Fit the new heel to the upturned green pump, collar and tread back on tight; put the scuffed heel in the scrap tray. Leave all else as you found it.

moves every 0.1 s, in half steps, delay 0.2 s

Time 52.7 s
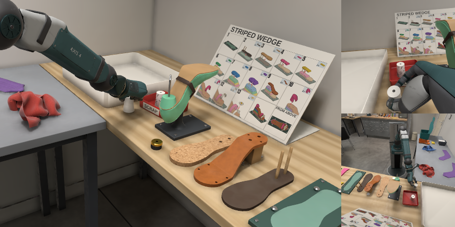C526 R476618517478571567595500531015t515524624i515565625m507544567e425538404

R538410459500508500500
R543414453500510500500
R546416450500510500500t501515497m500501499
R547418448500510500500
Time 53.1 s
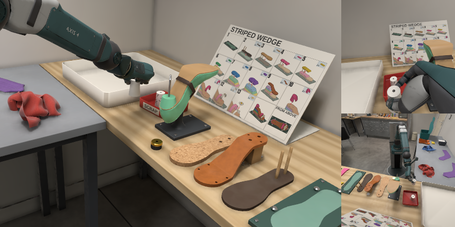C526 R483598509482571568597500526015t516524624i515565625m507544563e423528394

R551420447500510500500
R553422445500512500500
R552426442500512500500
R552434442500512500500
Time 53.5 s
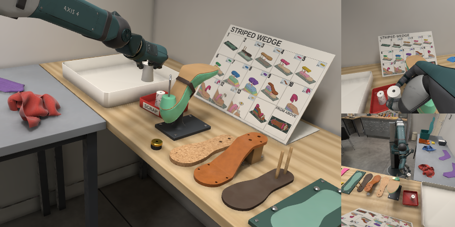C526 R492583499487571570598500519016t515524624i515565625m507545563e422524387

R550442448500512500500
R545454454500510500500
R534486463498508499500
R525514474
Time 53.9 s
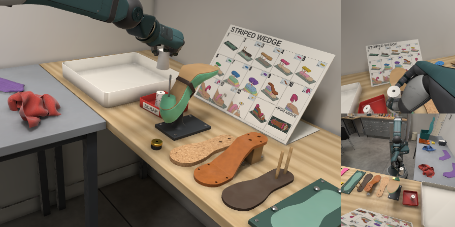C526 R503570488492570571599500511016t515524624i515565625m507545563e422520380

R515528486
R504528495500502500500
R502516501
R503508503
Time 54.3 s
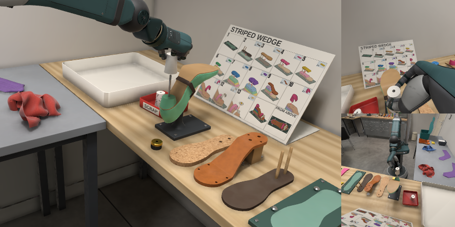C526 R507572483495571570600499508016t515524624i515565625m507545563e422519378

R499502502500500500500
R496502499
R495502496
R500502494
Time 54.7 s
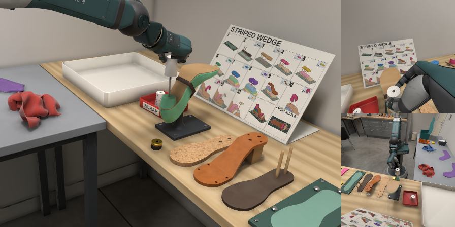C526 R507574484495571571600500508016t515524624i515565625m507545563e423520379

R503500497
R506498500
R505500504
R500500506
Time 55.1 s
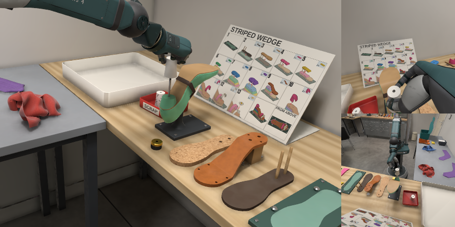C526 R507574483495571571600500507016t515524624i515565625m507545563e423519378

R497502503
R497504497
hold
hold
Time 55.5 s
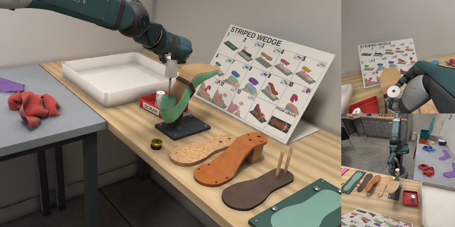C526 R507574484495571571600500507016t515524624i515565625m507545563e423520379

R500500500
hold
R500502500
R500508500
R503516500
R503516500
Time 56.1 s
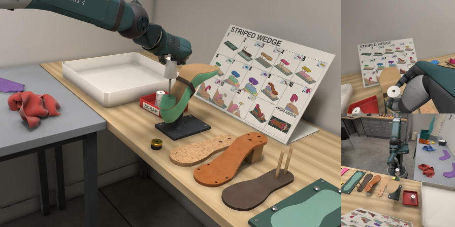C526 R507575483495571571600500507016t515524624i515565625m507545563e423520378

R503512500
R498506499
R496510499
R497526500
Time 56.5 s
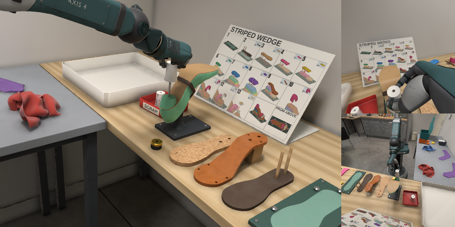C526 R507578483495571571600500507016t516524624i515565625m507545563e424520379

R500536500
R500544500
R500544500
R500536500
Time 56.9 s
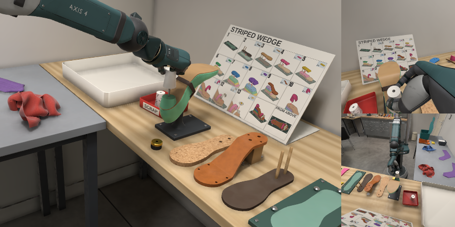C526 R507585483495571571600500507016t515524624i515565625m507545563e425521380

R500526500
R500512500
R500504500
hold
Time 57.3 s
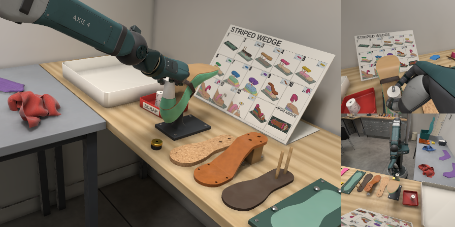C526 R507590483495571571600500507016t515524624i515565625m507545563e426522381

hold
R500502500t500508498i501492498
Rt499500500i500499500
Rt500498500i500502500
R500500500t500496500i500504500
Rt500490500i500513500m500500502
R501494498t500486500i500518500m500499506
R501482493t500492500i500513500
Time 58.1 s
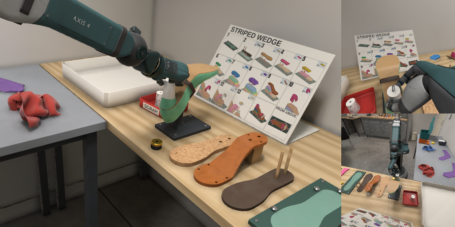C526 R507591483495571571600500507021t515521624i515568626m507545563e426522382

R500474484500502500500t500497500i500505500m499500506
R495486466500504500500t500501500m499500506
R491512450500504500500
R488542440500506500500
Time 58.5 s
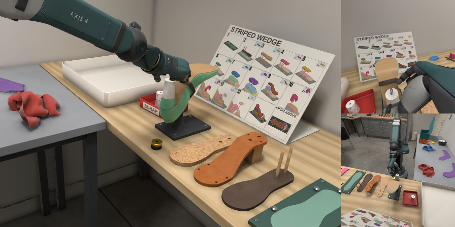C526 R507587481496571571600500507037t515511624i515583626m506544570e425521380

R484568439500506500500
R483580440499506502500m500500501
R483580440499506502500
R486574443500506500500
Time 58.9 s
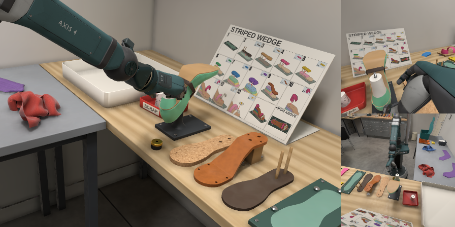C526 R504599467499571571600500502037t515511624i515582626m506544574e422518375

R486568451
R490560462500504500500
R494552474
R496544489
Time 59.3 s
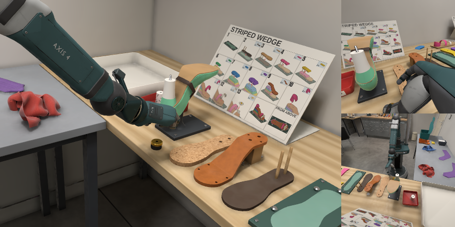C526 R501612458501570571600500499036t515511624i515582626m506544574e423518374

R499534502
R499520504
hold
hold
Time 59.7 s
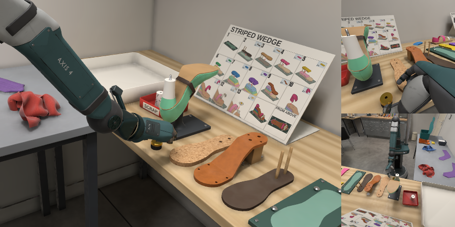C526 R500621456501570571600500498036t515511624i515582626m506544574e427521377

R499510510498498499500t500505500i500496500
R500522521498496499500
R499526526499496502500i500495500
R500520521t500504500i500494500
R500516516500498500500t500504500i500494500
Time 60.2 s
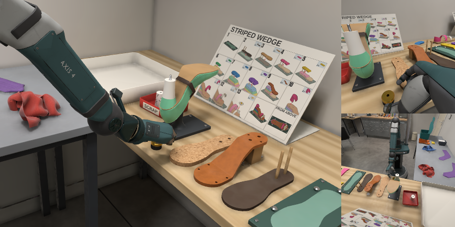C526 R500623458501571571600499500032t515515624i515579626m506544574e429523379

R500512513i500493500
Rt500504500i500493500
R500500503t500504500i500493500
Rt500504500i500493500
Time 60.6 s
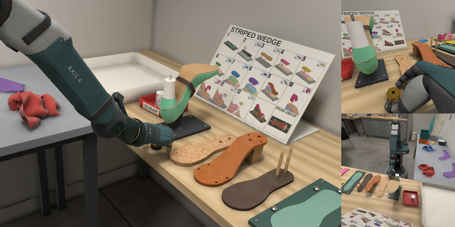C526 R500627462499571570600500501025t515519624i515573626m506544574e431525382

Rt499504500i500492500
R500500500t500501500i500496499
Rt500505499i501493498m500500499
Rt501511498i502490497m500500497
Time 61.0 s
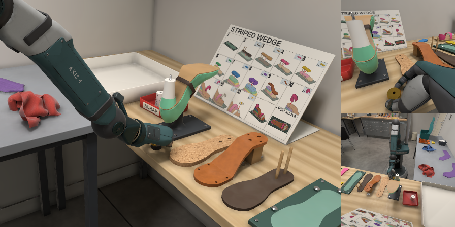C526 R500627462499571571600500502018t515522625i515567626m506544574e431525383

Rt501514497i502488496
Rm500500497
Rt501514497i501487496m500500497
R500496500m500500497
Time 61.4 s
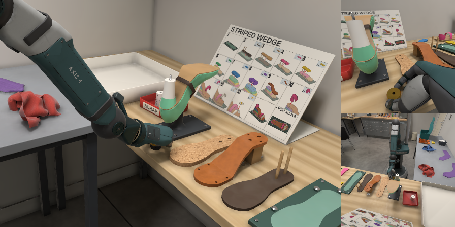C526 R500627462499571571600500502017t515522624i516565626m506544572e431525383

R500474500t501513497m500500497
R499448502
R496422505500498500500m500500497
R494406510
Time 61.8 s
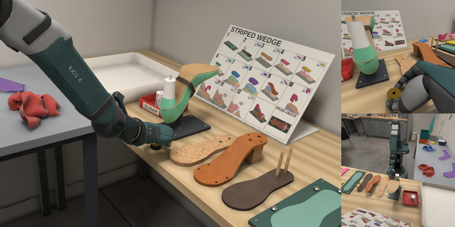C526 R500625462499571571600500502017t515523624i515565625m506544569e430524382

R494398516500498500500
R496396520500496500500m500500497
R502396528
R507400535500496500500
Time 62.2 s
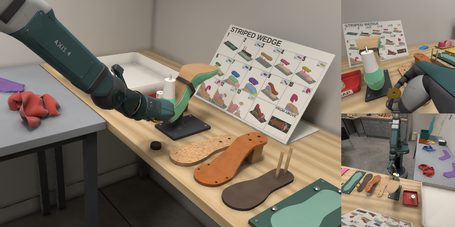C526 R499607464498571571600500503017t515523624i515565625m506544566e422518375

R515408544500496500500
R521418552500496500500
R528436556
R531458553
